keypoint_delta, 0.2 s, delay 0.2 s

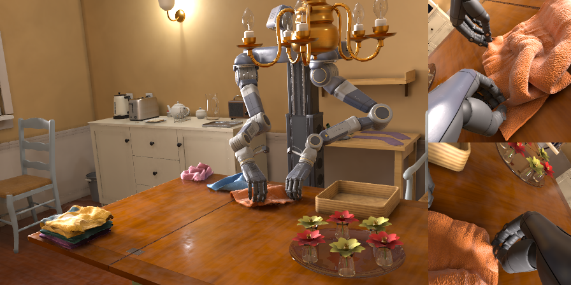R 138 557 1624, 0 100 0, 39 0 -92, 0, tips 17 49 121, 22 60 126, 4 56 124, -13 52 122, -28 53 109. L 290 588 1709, -4 100 -4, 73 6 68, 1, tips 17 -46 118, 21 -62 123, 4 -62 123, -13 -65 122, -28 -68 110. Base. Camera 1362, -1 19 98, 100 7 0

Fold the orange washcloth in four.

R499500500501501499501501499t505532478i497472487m501490495r500500500l500500500 L497503497521501520480498481t498522507i501495502m500495501r500499500l500499500 B500500500
